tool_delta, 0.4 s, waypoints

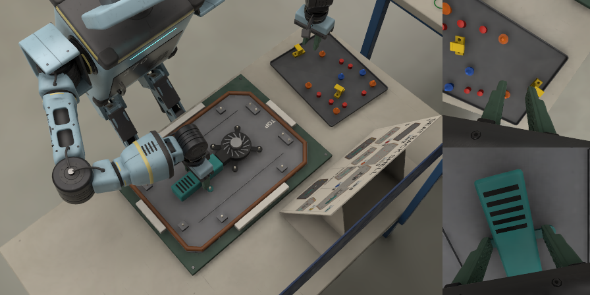R -111 1406 684, 1 100 0, -66 0 75, 70. L 244 1300 1092, 1 100 0, -79 1 61, 28. Base. Camera 1438, -2 87 49, 100 3 0

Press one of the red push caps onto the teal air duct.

R516503466500500500500 L510486514500500477500 B500500500
